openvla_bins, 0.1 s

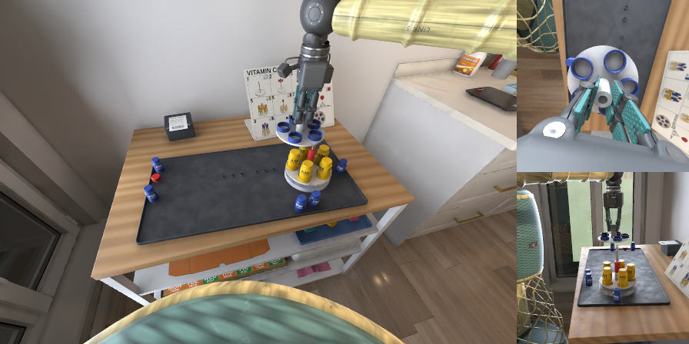R 125 -160 574, -1 70 71, 1 -71 70, 22. Camera 1372, 0 -70 -71

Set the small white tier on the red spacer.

141 124 131 128 128 127 29
